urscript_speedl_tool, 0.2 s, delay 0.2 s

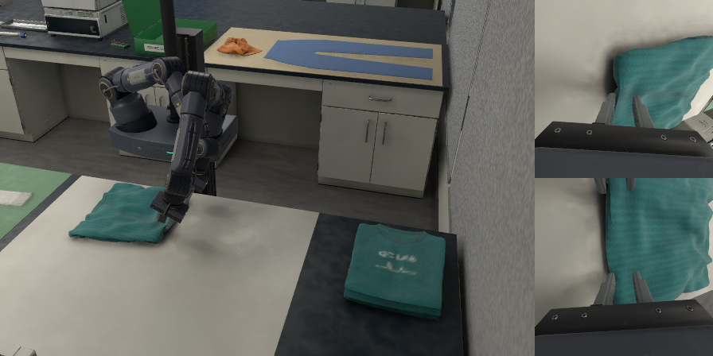R -304 1077 1572, -45 89 -9, -88 -42 23, 28. L -341 1076 1437, -34 89 31, -88 -42 23, 28. Base. Camera 1128, 0 53 85, 100 0 0

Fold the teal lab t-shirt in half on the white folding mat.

speedl(in_tool([-0.003, 0.025, -0.068, 0.23, 0.01, -0.08]), a=5) # right
rq_move(182) # right
speedl(in_tool([0.005, 0.026, -0.067, 0.18, 0.15, -0.17]), a=5) # left
rq_move(176) # left
set_base([0.000, 0.000, 0.00])
